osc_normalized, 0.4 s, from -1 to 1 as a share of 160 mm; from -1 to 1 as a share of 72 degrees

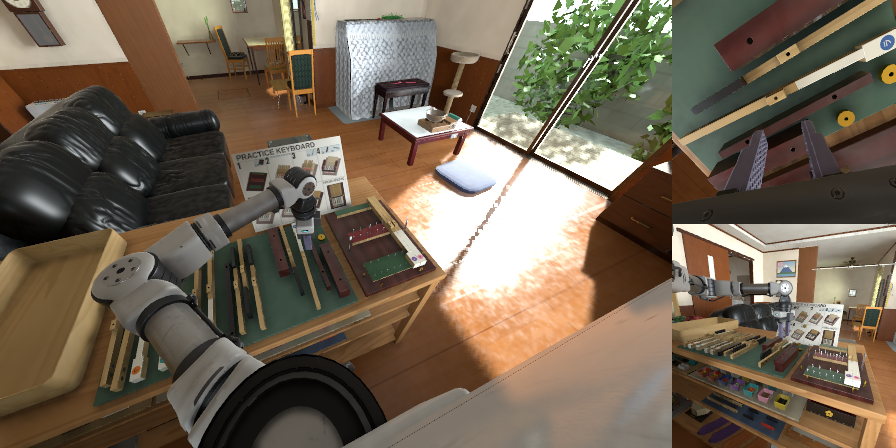R 704 -115 118, 0 0 -100, 96 -28 0, 38. Base. Camera 245 -29 671, 65 -25 -72, -37 -93 0

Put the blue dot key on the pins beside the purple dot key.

[0.001, 0.108, -0.144, -0.001, -0.005, 0.136, 0.32, 0.000, 0.000, 0.000]
